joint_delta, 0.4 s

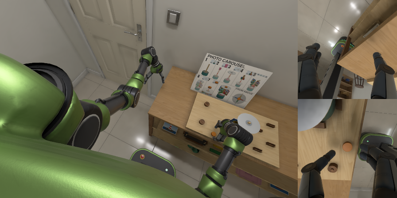R joints 12 -9 114 15 -67 157, 462 -272 71, 0 0 -100, -98 -17 0, 59, tips 0 -39 146, 12 38 146, -12 38 146. L joints 9 35 58 34 -91 121, 638 251 98, -30 -2 -95, 53 -84 -15, 126, tips 0 75 145, 12 -74 147, -12 -74 147. Torso joints 662. Base. Camera 93 29 870, 44 22 -87, 44 -90 0

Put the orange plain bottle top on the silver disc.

R501496458506544486485t500508500i500492500m500492500 B500500500
